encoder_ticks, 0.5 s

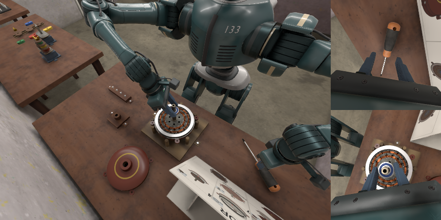R joints 108 29 -106 110 -57 58 -51, 355 3 150, -22 41 -89, 86 50 1, 39. L joints 120 86 -127 129 -92 89 97, 300 363 76, -10 6 -99, 81 -58 -12, 50. Torso joints 379. Base. Camera 604 220 623, -39 -41 -82, -64 77 -8
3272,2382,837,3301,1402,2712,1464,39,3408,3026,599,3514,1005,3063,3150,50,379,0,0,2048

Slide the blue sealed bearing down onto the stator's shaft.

3254,2370,807,3299,1379,2682,1461,0,3408,3026,599,3514,1005,3063,3150,50,379,0,0,2048
